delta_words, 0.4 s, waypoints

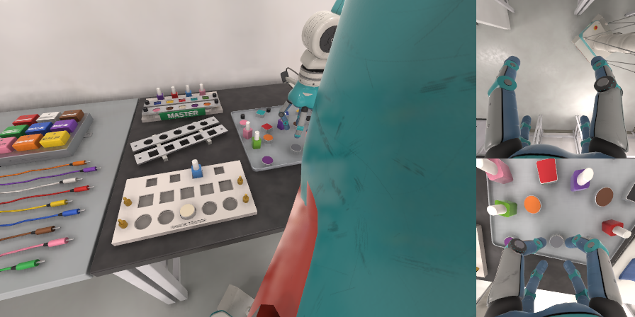R 163 295 414, 0 100 0, 96 0 -29, 42, tips 0 -28 124, 28 0 123, 0 28 123, -28 0 123. L -458 -149 -327, 0 100 0, 50 0 87, 126, tips 0 73 123, 73 0 123, 0 -73 123, -73 0 123. Base. Head -60 45. Camera 377, 0 71 71, 100 0 0

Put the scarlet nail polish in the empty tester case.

R right 87 down 6 away 71 tipaway 0 close 1t500500500i500500500m500500500r500500500 L right 0 B500500500
